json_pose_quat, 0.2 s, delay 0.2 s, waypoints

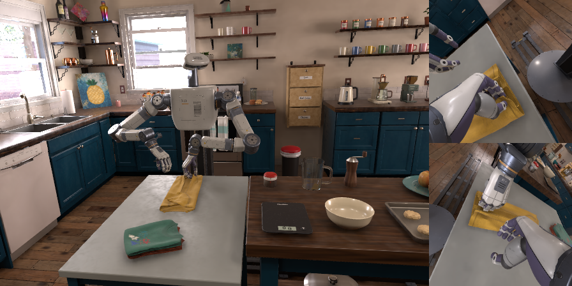R 348 -150 887, -3 -8 -100, 35 93 -9, 42, tips 15 18 124, 21 75 125, 4 76 125, -13 76 121, -28 77 110. L 297 19 827, -3 36 -93, -7 93 36, 6, tips 16 -38 123, 21 -59 125, 4 -59 125, -12 -58 122, -28 -60 110. Base. Camera 1918 366 1481, -96 -12 -27, -12 99 -4
{"right": {"position": [0.348, -0.150, 0.887], "rotation": [0.009, -0.178, -0.983, 0.042], "gripper": 0.042, "thumb": [0.015, 0.018, 0.124], "index": [0.021, 0.075, 0.125], "middle": [0.004, 0.076, 0.125], "ring": [-0.013, 0.076, 0.121], "little": [-0.028, 0.077, 0.110]}, "left": {"position": [0.297, 0.019, 0.827], "rotation": [0.008, 0.036, -0.983, -0.182], "gripper": 0.006, "thumb": [0.016, -0.038, 0.123], "index": [0.021, -0.059, 0.125], "middle": [0.004, -0.059, 0.125], "ring": [-0.012, -0.058, 0.122], "little": [-0.028, -0.060, 0.110]}, "base": [0.000, 0.000, 0.000]}

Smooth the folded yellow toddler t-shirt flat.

{"right": {"position": [0.348, -0.150, 0.888], "gripper": 0.041, "little": [-0.028, 0.077, 0.109]}, "left": {"position": [0.297, 0.017, 0.831], "rotation": [0.005, 0.036, -0.987, -0.155], "gripper": 0.029, "thumb": [0.015, -0.024, 0.125], "index": [0.021, -0.068, 0.125], "middle": [0.004, -0.069, 0.125], "ring": [-0.012, -0.068, 0.121], "little": [-0.028, -0.072, 0.110]}, "base": [0.000, 0.000, -0.001]}
